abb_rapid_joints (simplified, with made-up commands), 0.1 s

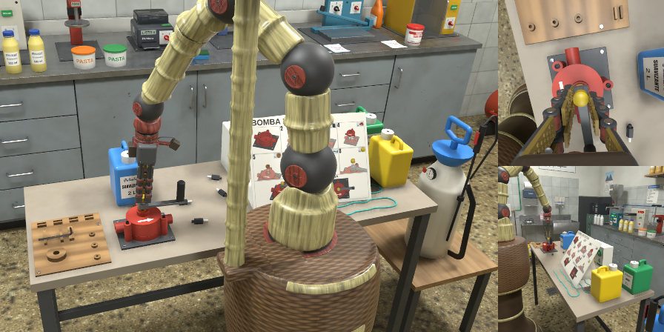R joints -37 8 42 98 8 29 -54, 423 322 132, 1 9 -100, 100 -9 1, 22. Torso joints 295. Base. Camera -930 528 1012, 81 -32 -50, -33 -94 6
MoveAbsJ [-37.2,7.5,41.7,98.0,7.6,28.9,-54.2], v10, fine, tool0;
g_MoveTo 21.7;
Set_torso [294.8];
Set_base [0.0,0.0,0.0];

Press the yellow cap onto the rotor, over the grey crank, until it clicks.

MoveAbsJ [-37.6,7.3,41.6,98.9,6.8,27.3,-40.5], v40, fine, tool0;
g_MoveTo 13.6;
Set_base [0.0,-0.1,0.0];
